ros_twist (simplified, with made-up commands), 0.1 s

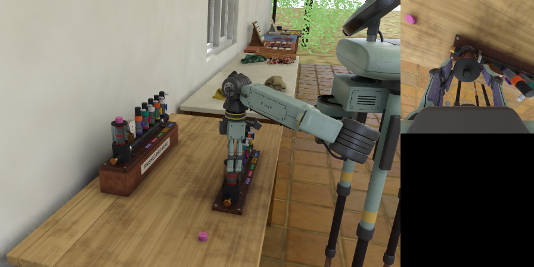R 566 149 959, 0 0 -100, 20 -98 0, 62. Base. Camera 559 1189 1459, 10 -93 -36, -99 -12 2

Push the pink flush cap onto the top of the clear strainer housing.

twist: {linear: {x: 0.001, y: -0.002, z: 0.004}, angular: {x: 0.01, y: 0.06, z: 0.02}}
gripper: {position: 0.065}
cmd_vel: {linear: {x: 0.000, y: 0.000}, angular: {z: 0.00}}
